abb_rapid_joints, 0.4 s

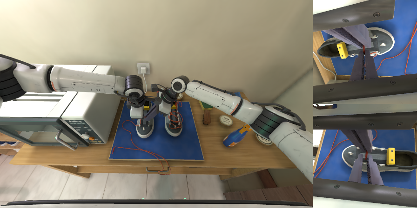R joints 62 21 -73 83 84 -66 -35, 484 45 119, -3 54 -84, 100 -1 -5, 13. L joints 92 24 -109 100 -105 70 -10, 485 80 125, 23 2 -97, -97 2 -23, 4. Torso joints 363. Base. Head 0 49. Camera 148 0 609, 66 0 -75, 0 -100 0
T_ROB_R: MoveAbsJ [62.2,21.4,-73.3,82.8,84.3,-66.0,-35.4], vmax, fine, tool0;
T_ROB_R: g_MoveTo 12.8;
T_ROB_L: MoveAbsJ [92.1,23.5,-109.1,100.3,-105.2,70.3,-9.7], vmax, fine, tool0;
T_ROB_L: g_MoveTo 4.3;
Set_torso [362.5];
Set_base [0.0,0.0,0.0];
Set_head [0.1,48.7];

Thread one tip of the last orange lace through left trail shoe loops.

T_ROB_R: MoveAbsJ [61.3,25.0,-71.4,84.3,86.8,-66.5,-38.2], vmax, fine, tool0;
T_ROB_R: g_MoveTo 21.8;
T_ROB_L: MoveAbsJ [91.6,18.1,-110.8,96.8,-105.6,74.4,-7.4], vmax, fine, tool0;
T_ROB_L: g_MoveTo 0.4;
Set_base [-0.2,0.0,0.0];
Set_head [0.0,48.6];
